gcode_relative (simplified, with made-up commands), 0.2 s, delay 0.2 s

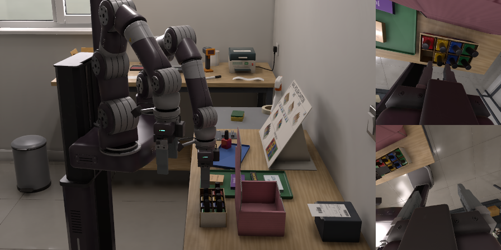R 258 -360 290, 0 0 -100, 0 -100 0, 94. L 317 -103 108, 1 -2 -100, 19 -98 2, 30. Base. Camera 558 -1494 821, -20 92 -34, 98 21 -1

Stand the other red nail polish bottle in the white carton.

T1 G91 G1 X-0.3 Y0.4 Z0.2
T2 G91 G1 X-0.9 Y47.7 Z0.7 A0.0 B0.1 C-3.9 S29.7
